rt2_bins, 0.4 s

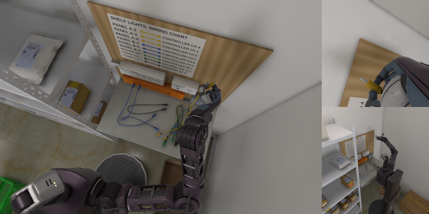R 555 -388 1461, 91 41 11, 41 -80 -44, 2, tips 15 29 91, 16 48 92, 5 38 54, -9 36 48, -18 35 44. Base. Camera 250 -314 1977, 31 10 -94, 31 -95 1

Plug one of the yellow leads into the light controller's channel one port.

0 92 146 80 107 132 144 255 128 128 128 128 128 128 128 128 128 128 128 128 128 128 128 128 128 128
